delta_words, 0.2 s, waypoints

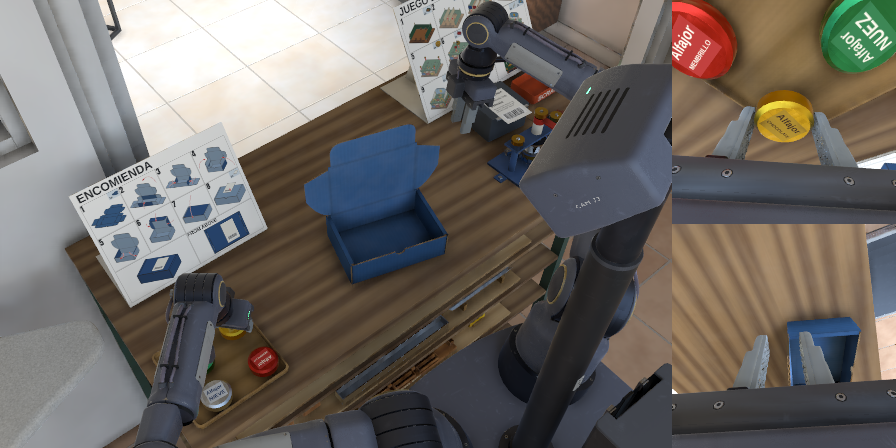R 228 925 1073, -10 99 -4, 36 -1 -93, 30. L -239 1106 708, 6 94 34, -98 0 17, 55. Base. Camera 1150, -3 76 65, 100 3 0

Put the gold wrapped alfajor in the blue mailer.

R right 0 L right 6 up 38 away 6 ccw 1 close 2
